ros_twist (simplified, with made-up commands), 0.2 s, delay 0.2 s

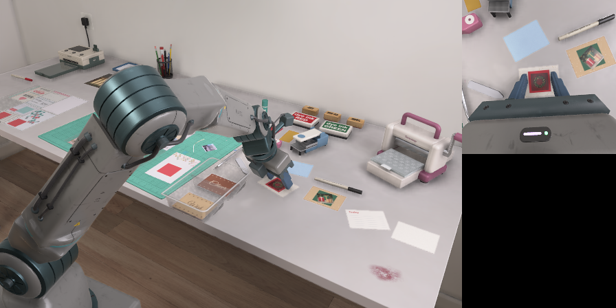R 545 -284 17, 48 -19 -86, -37 -93 0, 47. Camera -273 -547 602, 77 37 -52, 44 -90 1

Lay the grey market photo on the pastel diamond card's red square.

twist: {linear: {x: 0.043, y: 0.132, z: 0.098}, angular: {x: -0.02, y: -0.04, z: -0.25}}
gripper: {position: 0.047}
